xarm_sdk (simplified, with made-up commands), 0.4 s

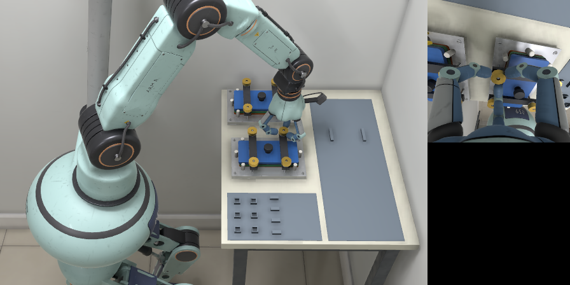R 388 162 51, 0 0 -100, -37 -93 0, 28, tips 0 -22 133, 19 10 133, -20 11 133. Base. Camera 194 -843 1209, 0 64 -77, 100 -1 -1
arm.set_servo_cartesian([387.8, 161.6, 50.7, -179.9, 0.0, -21.7])
arm.set_gripper_position(169)
arm.move_thumb(0.0, -22.2, 132.7)
arm.move_index(18.6, 10.2, 132.6)
arm.move_middle(-20.3, 10.7, 132.9)
base.move(0.0, 0.0, 0.0)

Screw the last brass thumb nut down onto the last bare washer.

arm.set_servo_cartesian([387.8, 161.1, 49.8, -179.9, 0.0, 30.6])
arm.set_gripper_position(175)
arm.move_thumb(0.0, -21.7, 132.6)
arm.move_index(19.7, 10.7, 132.5)
arm.move_middle(-19.9, 11.7, 132.9)
base.move(-0.2, 0.0, 0.0)
